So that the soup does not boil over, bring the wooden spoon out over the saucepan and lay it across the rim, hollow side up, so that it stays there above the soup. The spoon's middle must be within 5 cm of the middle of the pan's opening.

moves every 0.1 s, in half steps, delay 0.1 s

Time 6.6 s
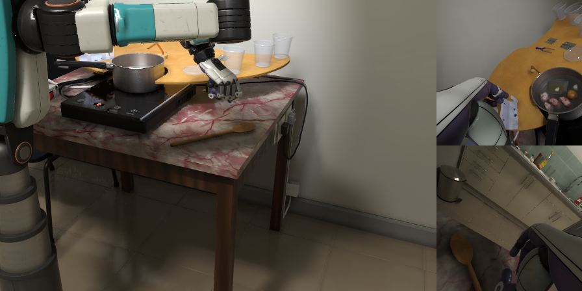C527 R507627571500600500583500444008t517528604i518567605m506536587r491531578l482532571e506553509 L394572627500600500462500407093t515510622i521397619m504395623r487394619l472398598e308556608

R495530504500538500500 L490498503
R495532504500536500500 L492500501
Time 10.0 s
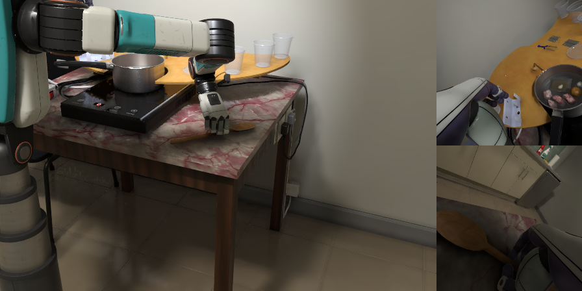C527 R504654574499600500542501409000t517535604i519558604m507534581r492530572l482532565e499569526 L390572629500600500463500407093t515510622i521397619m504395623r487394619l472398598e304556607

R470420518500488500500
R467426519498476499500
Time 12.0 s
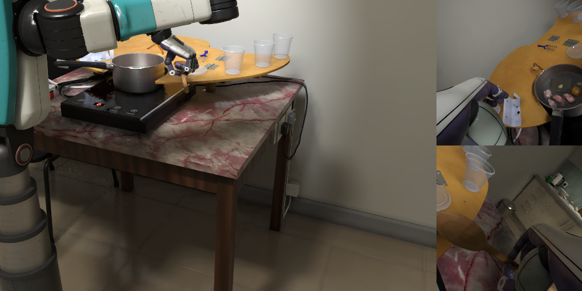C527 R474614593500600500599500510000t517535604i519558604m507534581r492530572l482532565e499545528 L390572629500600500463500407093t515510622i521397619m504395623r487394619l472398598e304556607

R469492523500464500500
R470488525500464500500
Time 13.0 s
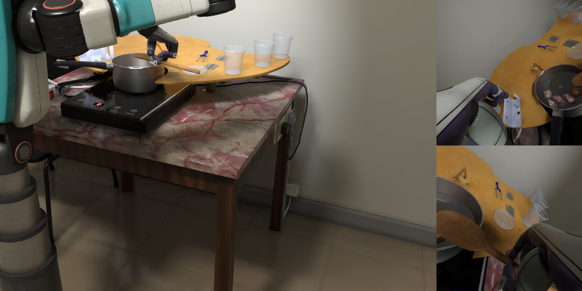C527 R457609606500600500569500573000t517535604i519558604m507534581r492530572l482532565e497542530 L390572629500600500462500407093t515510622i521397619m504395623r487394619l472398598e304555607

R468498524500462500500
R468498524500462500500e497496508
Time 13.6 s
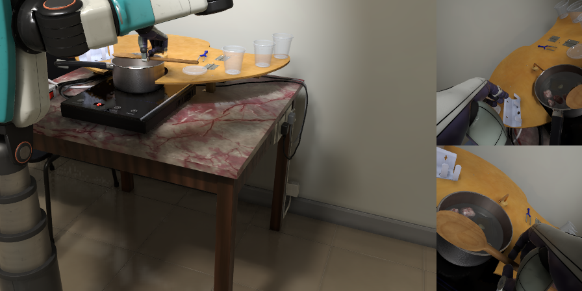C527 R446609615500600500532500595000t517535604i519558604m507534581r492530572l482532565e495541533 L390572629500600500463500407093t515510622i521397619m504395623r487394619l472398598e304555607

R468500524502462501500
R468500524500462503500
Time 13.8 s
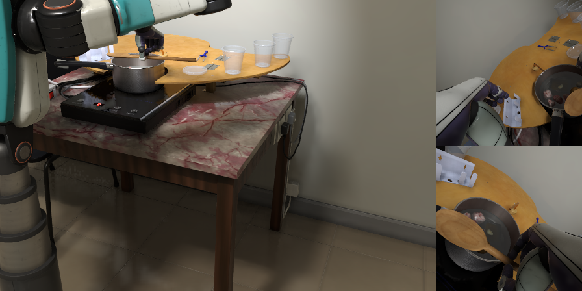C527 R443609617501600500518500598000t517535604i519558604m507534581r492530572l482532565e494542534 L390572629500600500463500407093t515510622i521397619m504395623r487394619l472398598e304555607

R467500526500462500500
R467500526500464500500e486496520
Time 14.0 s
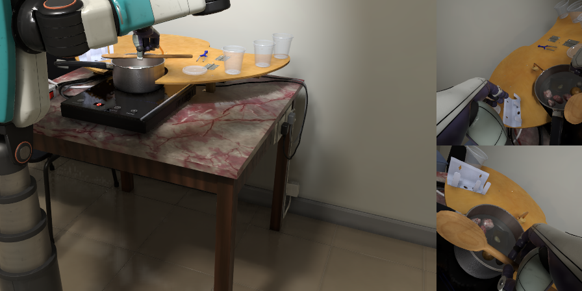C527 R439609620500600500503500600000t517535604i519558604m507534581r492530572l482532565e494542536 L390572629500600500463500407093t515510622i521397619m504395623r487394619l472398598e304555607

R462498530502464501500e479494527
R457498533502464501500
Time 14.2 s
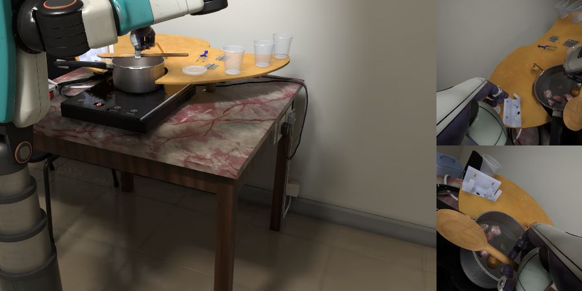C527 R436610623501600500489501599000t517535604i519558604m507534581r492530572l482532565e492542538 L390572629500600500463500407093t515510622i521397619m504395623r487394619l472398598e304555607

R444502541500472500500
R437506548500484500500i501497498m500499499r500500499l501500500
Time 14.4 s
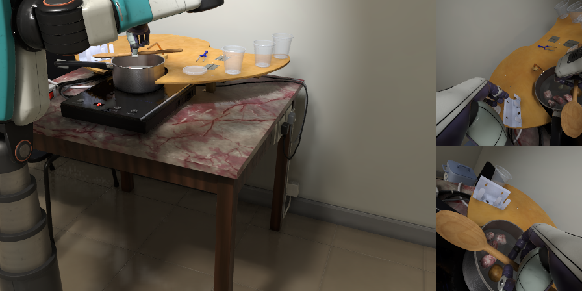C527 R431609627500600500476500597000t517535604i519558604m507534581r492530572l482532565e489541542 L390572629500600500462500407093t515510622i521397619m504395623r487394619l472398598e304554606

R447506541
R465506522502498501500
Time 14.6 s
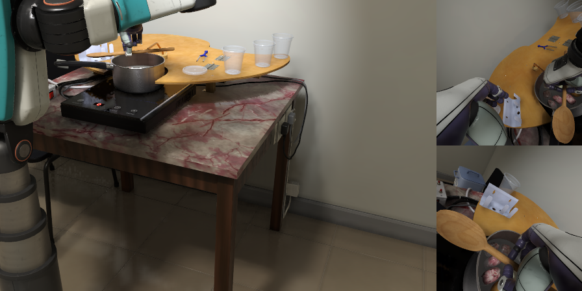C527 R424610632500600500469500595000t517535604i519558604m507534580r492530572l482532565e484543548 L390572629500600500463500407093t515510622i521397619m504395623r487394619l472398598e304555606

R484504508
R496500502
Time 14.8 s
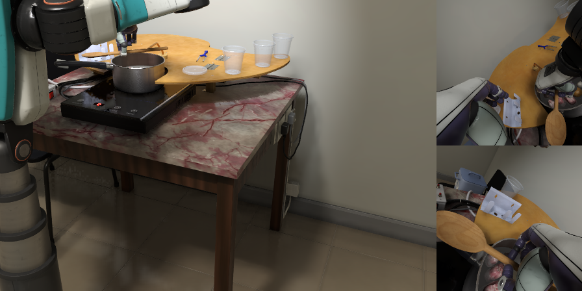C527 R420611635500600500468500595000t517535604i519558604m507534580r492530572l482531565e481544551 L390572629500600500462500407093t515510622i521397619m504395623r487394619l472398598e304555606

R499500502
hold
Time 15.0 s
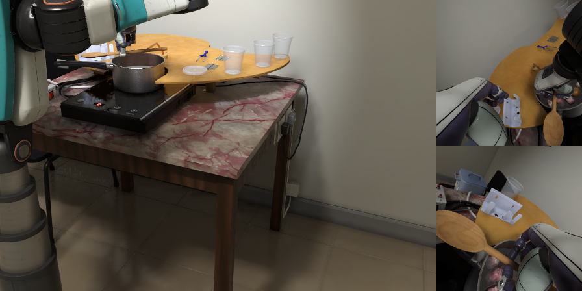C527 R420612635500600500468500595000t517535604i519558604m507534580r492530572l482531565e480545551 L390572629500600500462500407093t515510622i521397619m504395623r487394619l472398598e304555606

R498498499
hold
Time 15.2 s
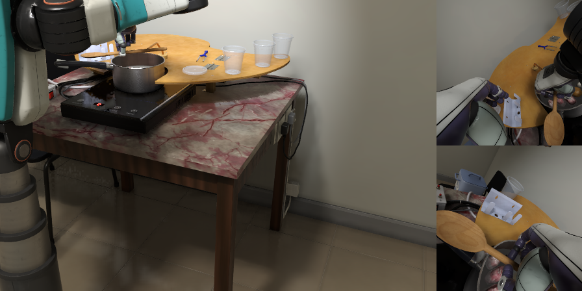C527 R420612636500600500468500595000t517535604i519558604m507534580r492530572l482531565e480545551 L390572629500600500463500407093t515510622i521397619m504395623r487394619l472398598e304555606

hold
R500496497
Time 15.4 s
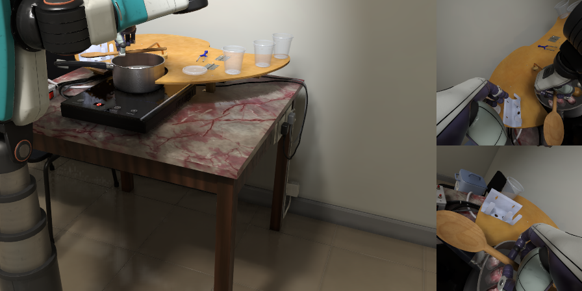C527 R419612636500600500468500595000t517535604i519558604m507534580r492530572l482531565e480545552 L390572629500600500463500407093t515510622i521397619m504395623r487394619l472398598e304555606

R502496497
hold
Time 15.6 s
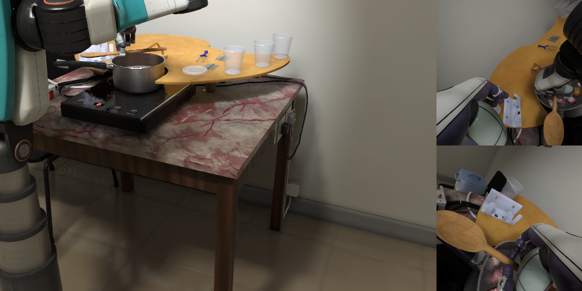C527 R419611636500600500468500595000t517535604i519558604m507534580r492530572l482531565e480545552 L390572629500600500463500407093t515510622i521397619m504395623r487394619l472398598e304555606

hold
hold
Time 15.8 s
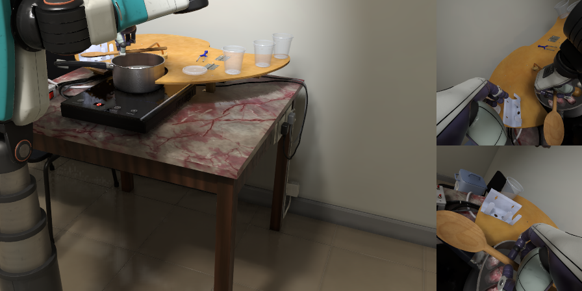C527 R420611635500600500468500595000t517535604i519558604m507534580r492530572l482531565e480544551 L390572629500600500463500407093t515510622i521397619m504395623r487394619l472398598e304555606

R501510498499502502500
R503518500498504506500
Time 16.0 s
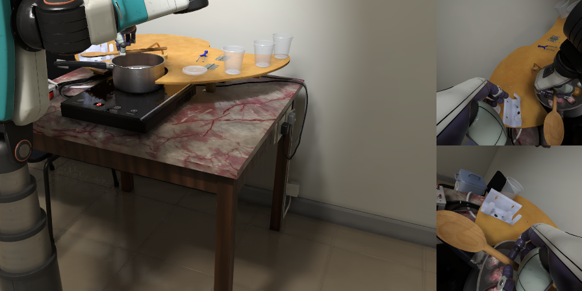C527 R420611635500600500468500595000t517535604i519558604m507534580r492530572l482531565e480544551 L390572629500600500463500407093t515510622i521397619m504395623r487394619l472398598e304555606

R503518500
R500512500
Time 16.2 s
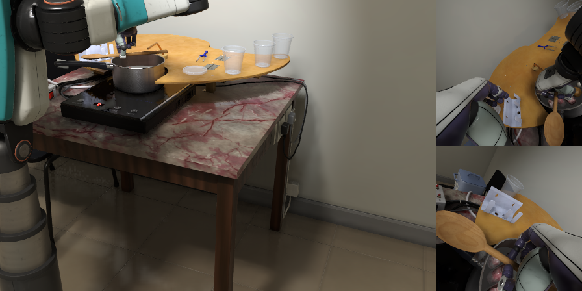C527 R420614635497600499470500595000t517535604i519558604m507534580r492530572l482531565e481546551 L390572629500600500463500407093t515510622i521397619m504395623r487394619l472398598e304555606

R500510500
R500508497
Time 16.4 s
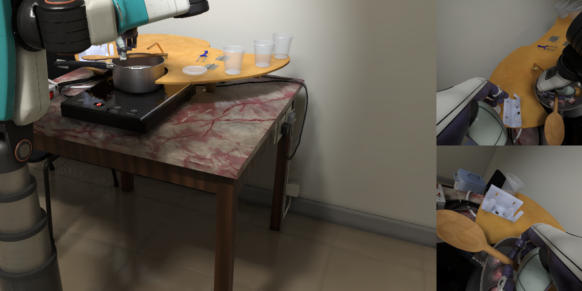C527 R420615636497600499470500595000t517535604i519558604m507534580r492530572l482531565e481547551 L390572629500600500463500407093t515510622i521397619m504395623r487394619l472398598e304555606

R501506498
R503506500
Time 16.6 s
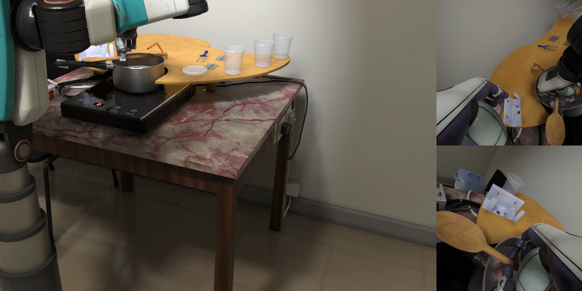C527 R420616635497600500470500595000t517535604i519558604m507534580r492530572l482531565e481548551 L390572629500600500463500407093t515510622i521397619m504395623r487394619l472398598e303555606

hold
hold
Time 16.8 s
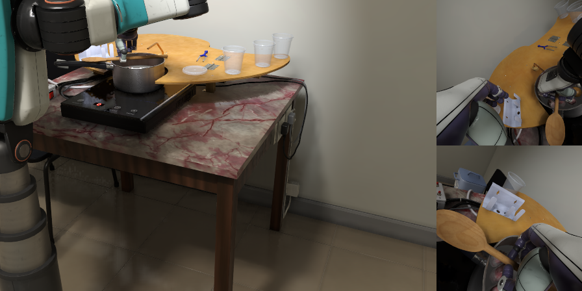C527 R420617636497600500470500595000t517535604i519557604m507534580r492530572l482531565e481548551 L390572629500600500462500407093t515510622i521397619m504395623r487394619l472398598e304555606

hold
R500502500i500499499
Rt500500501i500501500l500500499
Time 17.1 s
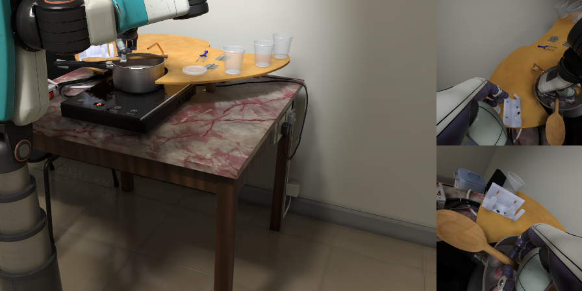C527 R420617635497600500470500595000t517535604i519557604m507534580r492530572l482531565e481548551 L390572629500600500462500407093t515510622i521397619m504395623r487394619l472398598e304555606

R498500499t500499500l500500499
Rl500500501
